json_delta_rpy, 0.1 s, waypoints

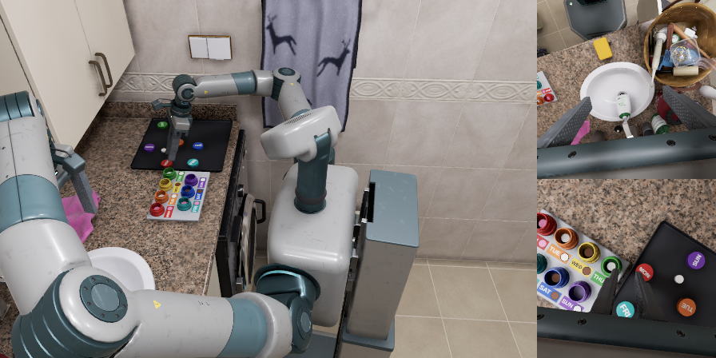R 597 -428 962, 28 19 -94, 54 -84 -1, 29. L 476 216 1300, 0 0 -100, 0 100 0, 128. Base. Camera -9 654 1918, 17 -72 -67, -98 -22 -1

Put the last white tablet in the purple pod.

{"right": {"position": {"x": 46.2, "y": -55.1, "z": -1.4}, "rotation": {"roll": -0.4, "pitch": -0.7, "yaw": 0.1}}, "left": {"position": {"x": -0.7, "y": 0.4, "z": 0.1}}, "base": {"forward": 0.4, "left": 0.2, "turn_left": 0.0}}
